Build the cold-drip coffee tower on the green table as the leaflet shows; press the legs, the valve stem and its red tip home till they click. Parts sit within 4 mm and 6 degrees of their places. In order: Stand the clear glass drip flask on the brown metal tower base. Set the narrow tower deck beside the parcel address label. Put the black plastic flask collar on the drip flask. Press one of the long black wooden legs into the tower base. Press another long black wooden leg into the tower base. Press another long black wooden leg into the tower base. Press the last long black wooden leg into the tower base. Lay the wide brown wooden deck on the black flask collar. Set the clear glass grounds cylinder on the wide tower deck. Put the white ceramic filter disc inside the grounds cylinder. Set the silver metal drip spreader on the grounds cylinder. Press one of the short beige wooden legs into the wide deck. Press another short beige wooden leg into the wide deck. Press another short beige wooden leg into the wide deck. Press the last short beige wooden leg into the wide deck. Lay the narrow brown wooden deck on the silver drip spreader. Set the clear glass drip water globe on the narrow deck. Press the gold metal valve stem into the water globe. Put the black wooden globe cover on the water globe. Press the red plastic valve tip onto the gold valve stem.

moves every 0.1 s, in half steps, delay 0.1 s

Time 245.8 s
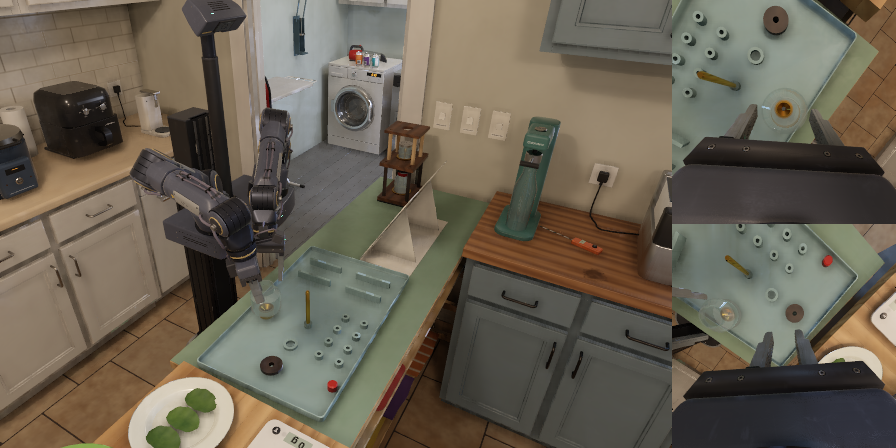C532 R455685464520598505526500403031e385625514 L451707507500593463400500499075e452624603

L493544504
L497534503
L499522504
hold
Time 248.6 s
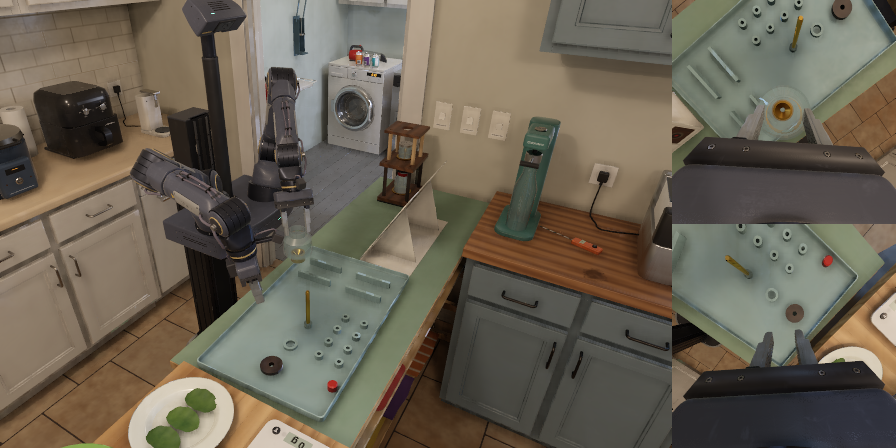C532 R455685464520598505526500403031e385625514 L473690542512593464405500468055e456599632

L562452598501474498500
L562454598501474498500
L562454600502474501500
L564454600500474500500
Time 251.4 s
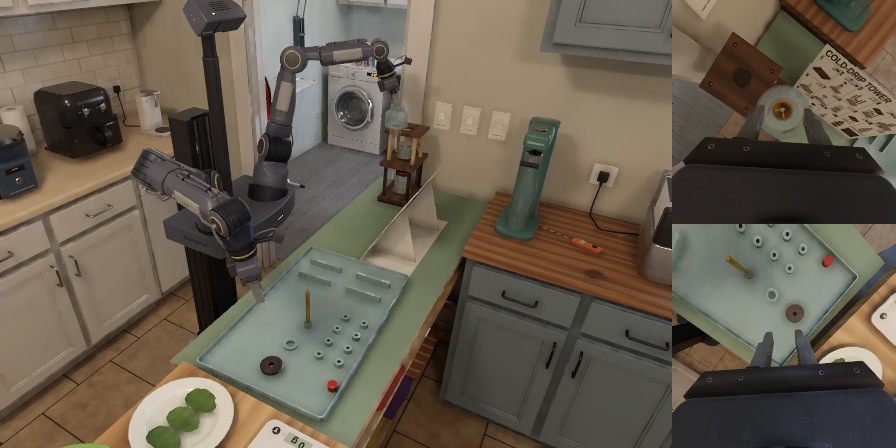C532 R455685464520598505526500403031e385625514 L563634685537593502506500400055e462592686

L560468606501474498500
L557472601501474498500
L542498574502482499500
L523520544502490499500
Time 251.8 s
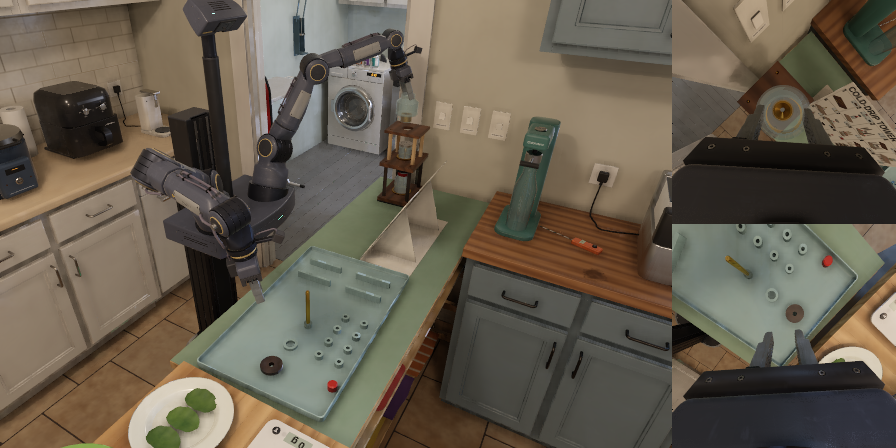C532 R455685464520598505526500403031e385625514 L574629703536593508522500402055e481597678

L507518521
L498504506
hold
hold
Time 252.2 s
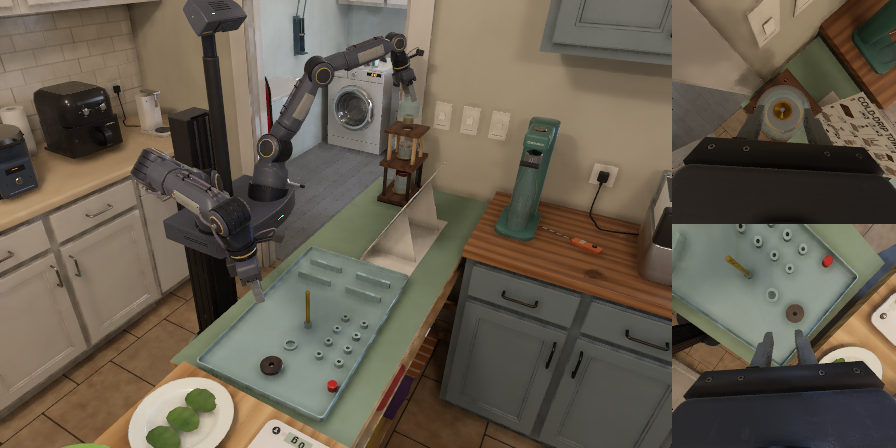C532 R455685464520598505526500403031e385625514 L578632709536593510526501403055e485600679

hold
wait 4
L496510499498498499500
L496522499
L496528499
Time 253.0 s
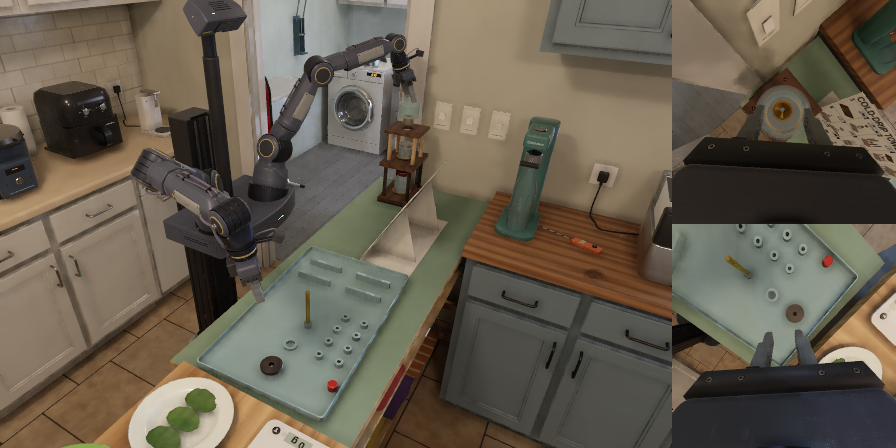C532 R455685464520598505526500403031e385625514 L577633708536593510526500404055e485600679

L496524499
L496520501
L498514501
L498506501
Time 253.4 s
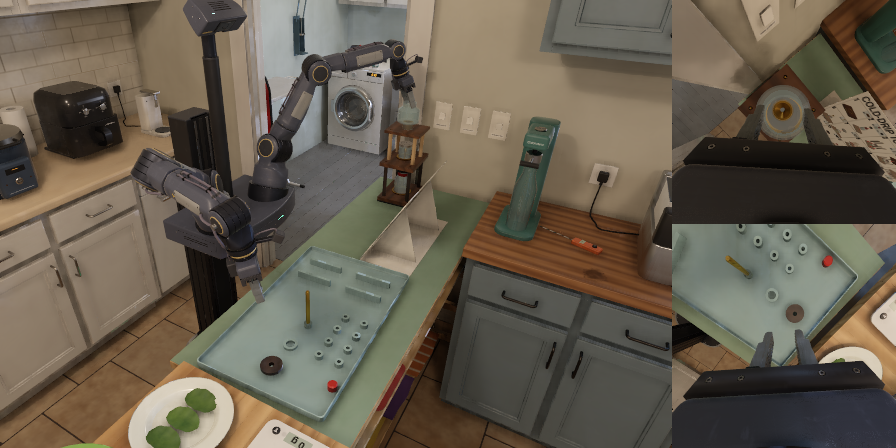C532 R455685464520598505526500403031e385625514 L577639708536593510527500404055e483598678

hold
hold
hold
L498512501
L498526501
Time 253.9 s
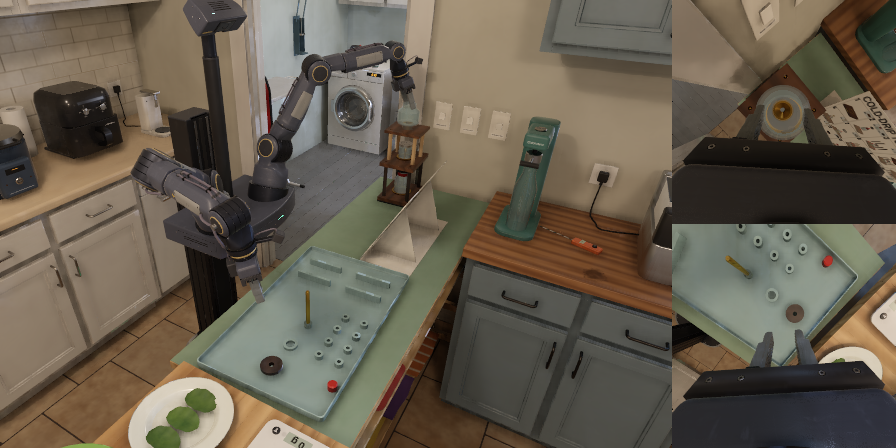C532 R455685464520598505526500403031e385625514 L577640708536593510527500404055e482598678

L498528501
L498520501
hold
L496500501
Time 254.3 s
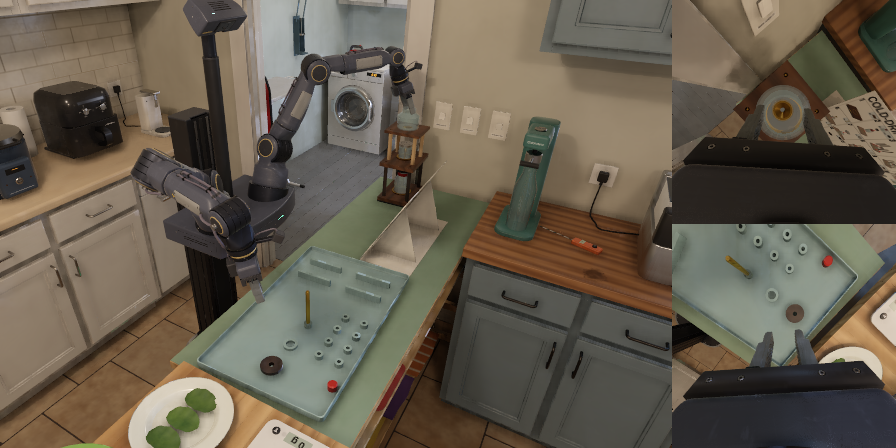C532 R455685464520598505526500403031e385625514 L577645708536593510527500404055e482598678

hold
hold
L498502501498500499515
hold
hold
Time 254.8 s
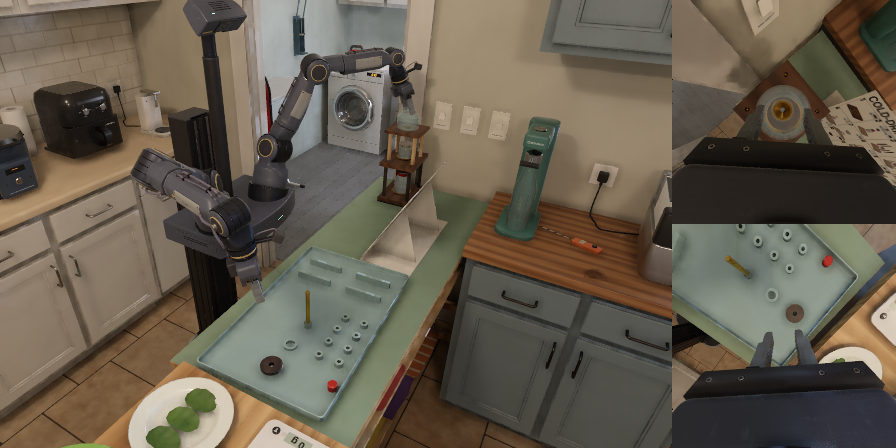C532 R455685464520598505526500403031e385625514 L577645708537593510527500404055e481598678

hold
hold
hold
L498488501
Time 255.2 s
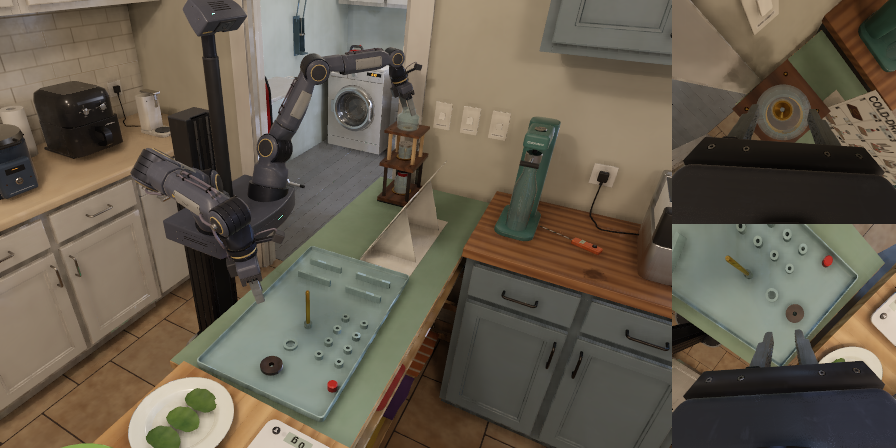C532 R455685464520598505526500403031e385625514 L577646708536593510527500404070e481598679

L498468501
L494450492500502500500
L487444473500506500500
L476462446500514500462
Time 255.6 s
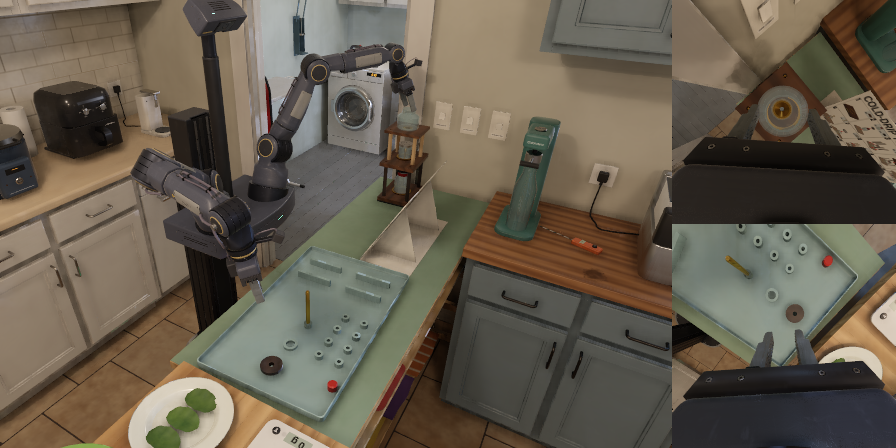C532 R455685464520598505526500403031e385625514 L577640707536593509526499404070e481598679

L463498417500520500500
L457528401500524500500
L456536397500524500500
L454538396500526500500e448484517
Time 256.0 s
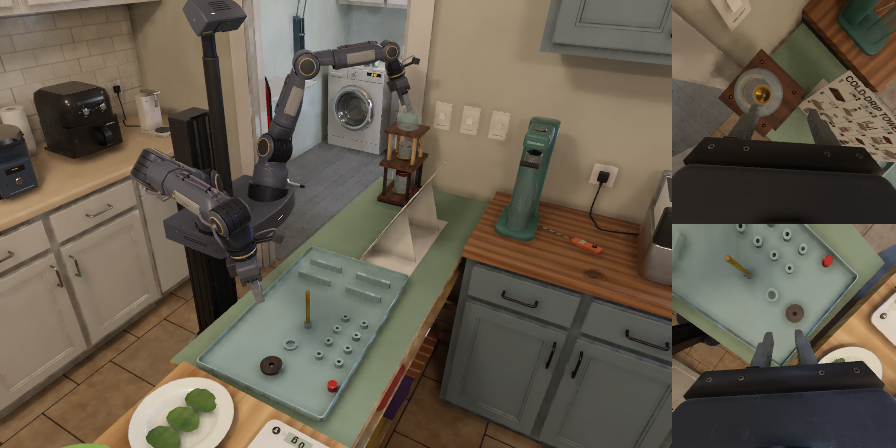C532 R455685464520598505526500403031e385625514 L571638692538593505514500401064e471593680

L454536396500526500500e458490517
L452536396499526502500
L453536400498524501500
L455536399498524499500
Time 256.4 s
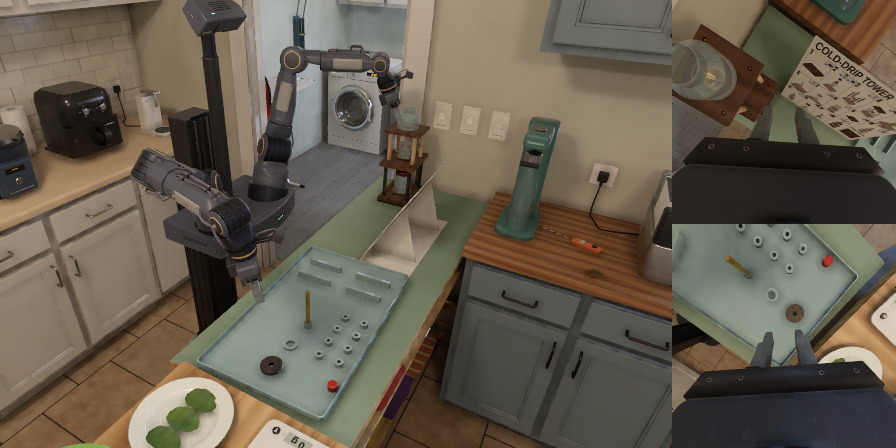C532 R455685464520598505526500403031e385625514 L563645673538592500498500400032e462591684

L453536398500524500500
L454536396500524500500
L453536398499524502500
L453536398499526502500
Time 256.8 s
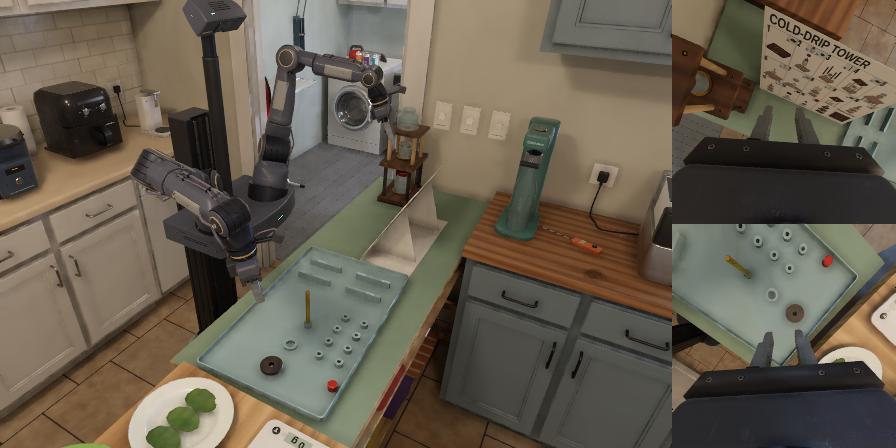C532 R455685464520598505526500403031e385625514 L553654649537592492480500402032e460591686

L453536400498526499500
L451536397498526499500
L451536397498524499500
L455536399500524500500
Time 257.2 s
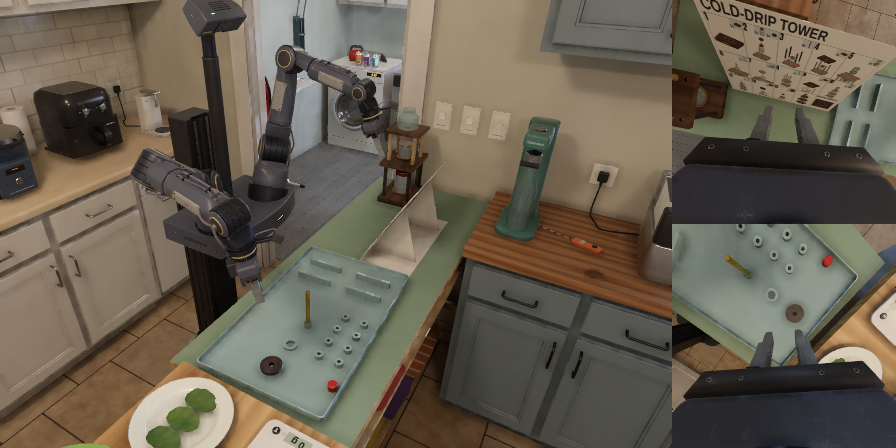C532 R455685464520598505526500403031e385625514 L544661628535593486462500407032e460590680

L453536398500526500500e502498438
L453536398500526500500
L453536398498524499500
L455536400498524501500
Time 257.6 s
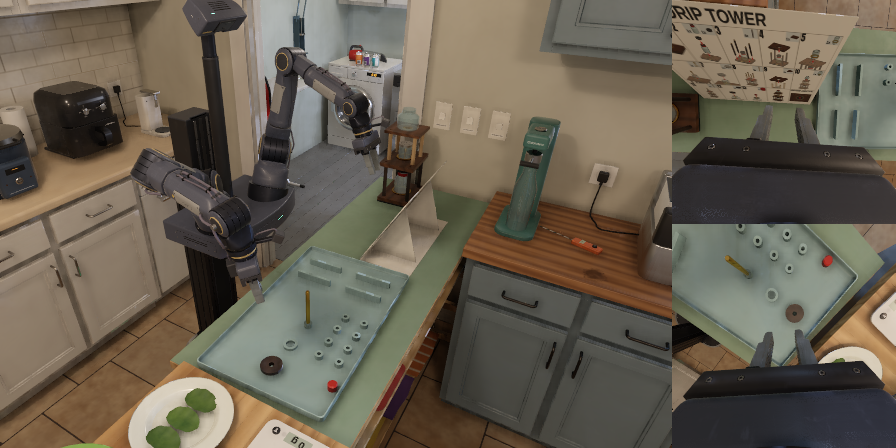C532 R455685464520598505526500403031e385625514 L536668609533593481449500414032e461590669

L455534400498524501500
L455534400500524500500
L453534400500526500500
L453536400500526500500
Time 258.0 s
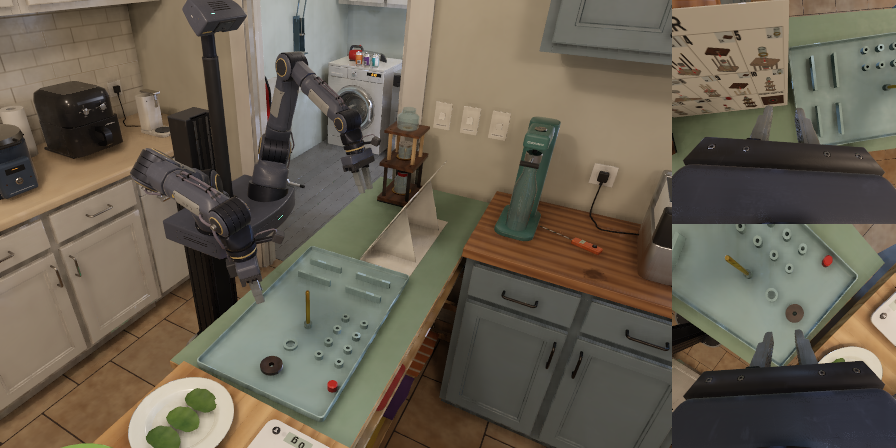C532 R455685464520598505526500403031e385625514 L527676588528593475435500424032e462592656

L454536402498524499500
L455534400498524499500
L453534398498526499500
L453536400498526499500
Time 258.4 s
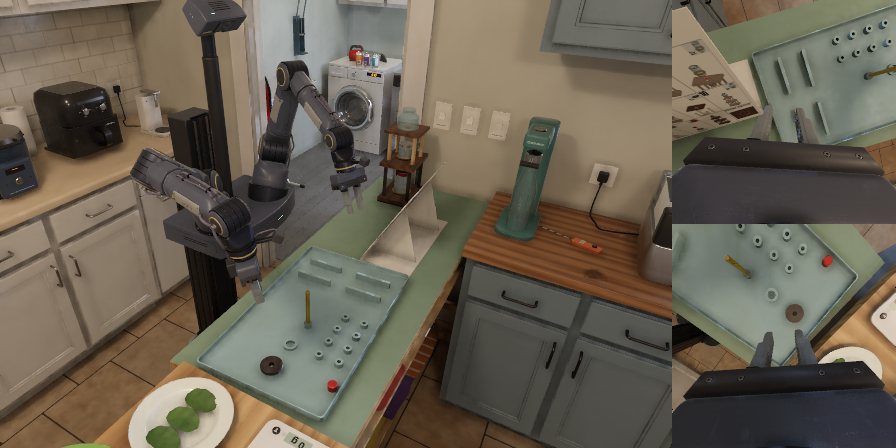C532 R455685464520598505526500403031e385625514 L518683567524593471423500436032e464596642

L453536400498524499500
L453536400500524500500
L453534400500524500500
L455534400498526499500
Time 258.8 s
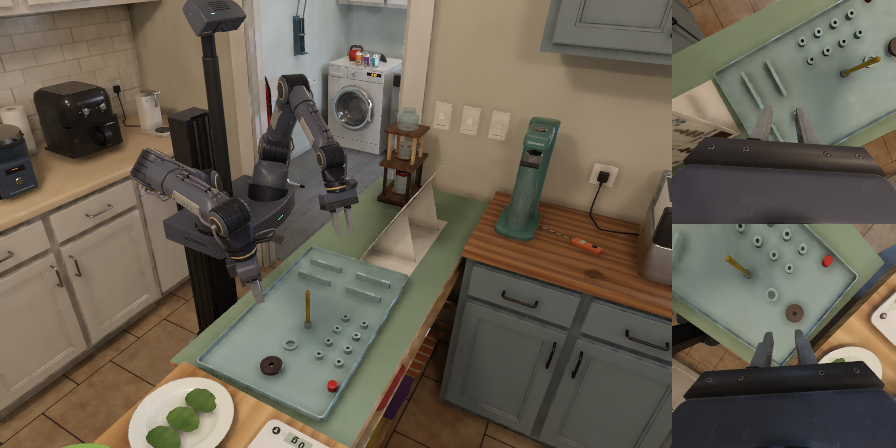C532 R455685464520598505526500403031e385625514 L508691545519593467413500451032e466604627

L453534400498526499500
L458532412498522499500e498562433
L467524431498516499500e494554446
L480512459498510499500
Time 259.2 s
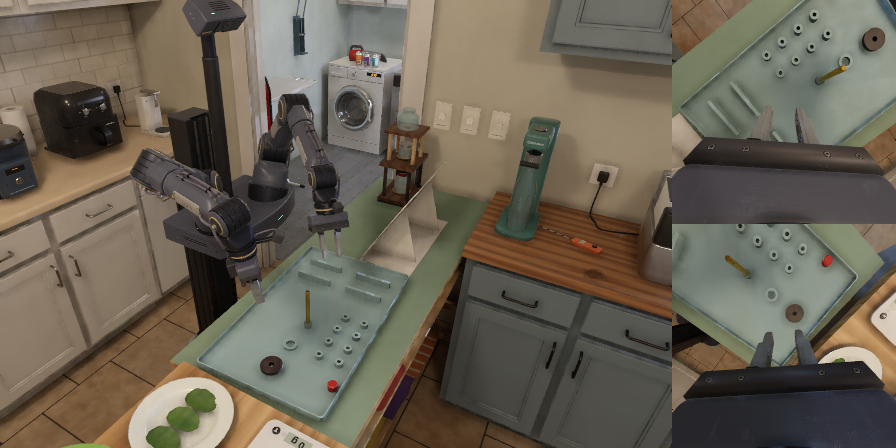C532 R455685464520598505526500403031e385625514 L498699522512593465405500469032e466617613

L490504483
hold
hold
L499498504
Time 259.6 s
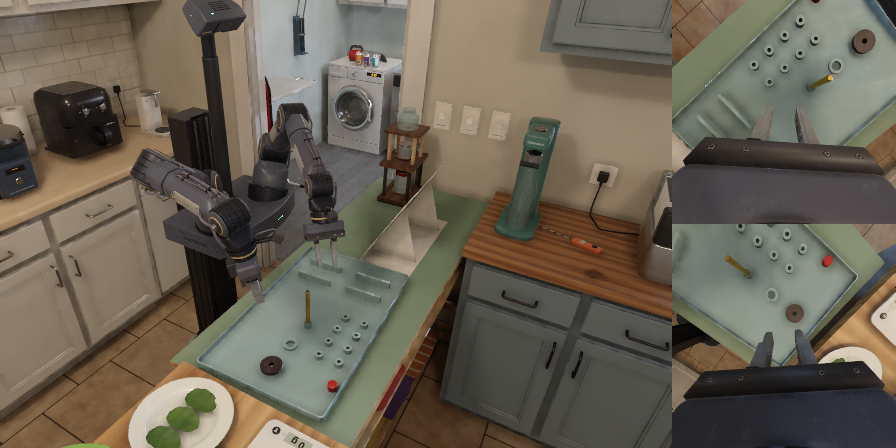C532 R455685464520598505526500403031e385625514 L496701517510593464404500473032e466621609

hold
hold
hold
L501498504
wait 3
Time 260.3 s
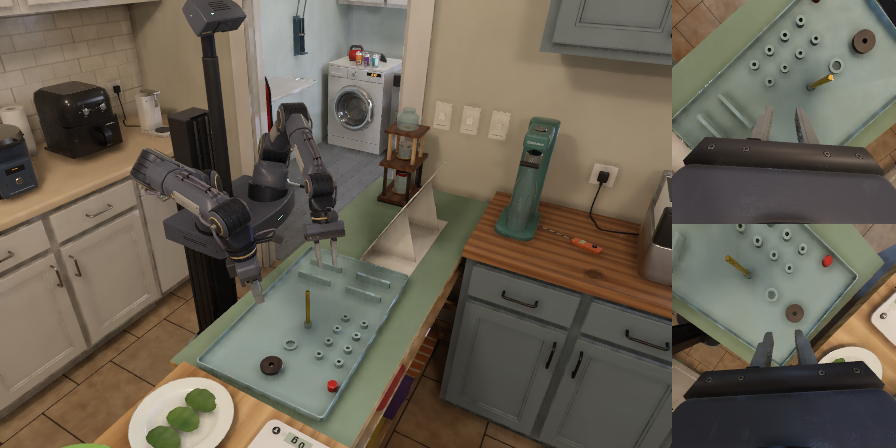C532 R455685464520598505526500403031e385625514 L496701517510593464404500473032e466621609

B500496500
B500484500
B500467500
B500455500
B500451499
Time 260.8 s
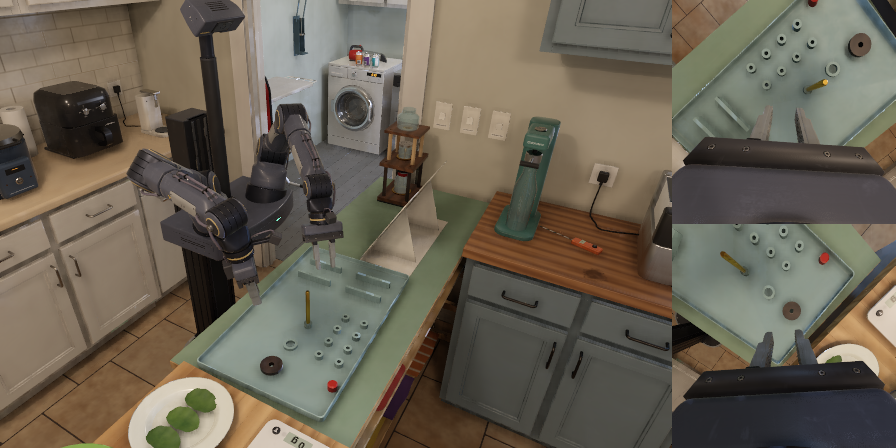C532 R452685460519598505526499403031e382625509 L493701513510592463404500473032e463621604

B500455499
B500467500
B500484500
hold
